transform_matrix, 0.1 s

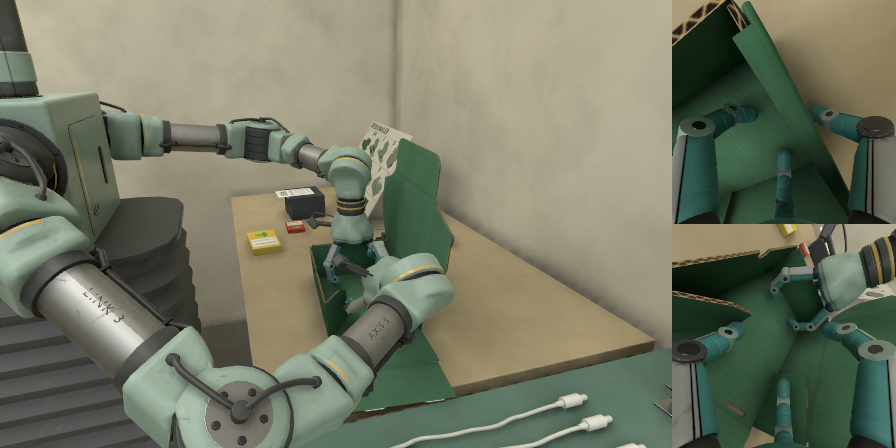R 541 -89 72, 11 89 -44, 89 11 45, 95, tips 0 -56 147, 48 28 147, -48 27 147. L 546 67 15, 0 2 -100, 11 99 2, 66, tips 0 41 144, 36 -21 143, -35 -19 143. Base. Camera 287 -734 441, 26 90 -34, 96 -28 -3
right matrix: -0.445 0.889 0.113 0.541 0.442 0.108 0.891 -0.089 0.779 0.446 -0.440 0.072; gripper: 0.095; thumb: 0.000 -0.056 0.147; index: 0.048 0.028 0.147; middle: -0.048 0.027 0.147
left matrix: -0.994 0.113 0.004 0.546 0.113 0.993 0.019 0.067 -0.002 0.020 -1.000 0.015; gripper: 0.066; thumb: 0.000 0.041 0.144; index: 0.036 -0.021 0.143; middle: -0.035 -0.019 0.143
base: 0.000 0.000 0.000

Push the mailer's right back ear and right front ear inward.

right matrix: -0.446 0.888 0.112 0.538 0.441 0.109 0.891 -0.096 0.779 0.447 -0.440 0.071; gripper: 0.096; index: 0.049 0.028 0.147; middle: -0.049 0.028 0.147
left matrix: -0.993 0.116 0.004 0.544 0.116 0.993 0.038 0.070 0.000 0.038 -0.999 0.005; gripper: 0.067; thumb: 0.000 0.040 0.144; index: 0.040 -0.019 0.145; middle: -0.034 -0.019 0.143
